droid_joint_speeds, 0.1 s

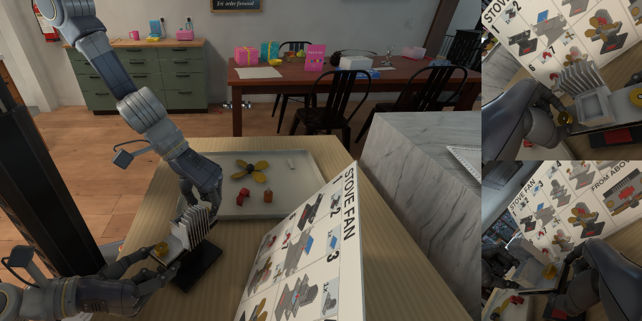R joints 55 15 -65 63 116 -39 -27, 539 -62 84, 15 97 -18, 99 -15 -1, 29, tips 14 18 124, 14 78 125, 6 45 63, -10 43 56, -22 41 51. L joints 3 31 -38 82 -6 -80 42, 557 55 113, -1 0 -100, -99 -12 1, 6, tips 15 -32 124, 16 -64 125, 7 -44 70, -10 -40 62, -21 -40 55. Torso joints 663. Base. Camera 801 -249 497, -37 74 -56, 90 45 -1

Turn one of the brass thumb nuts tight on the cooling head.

[0.00, 0.00, 0.00, 0.00, 0.01, 0.00, 0.00, 0.86, 0.000, 0.000, 0.000, 0.000, 0.000, 0.000, 0.000, 0.000, 0.000, 0.000, 0.000, 0.000, 0.000, 0.000, 0.000, 0.61, 0.05, -0.04, -0.07, 1.64, 0.51, -2.57, 0.99, -0.005, 0.027, 0.019, -0.011, -0.021, 0.011, 0.001, -0.001, -0.017, 0.001, -0.002, -0.017, -0.005, 0.001, -0.016, 0.000, 0.000, 0.000, 0.00]
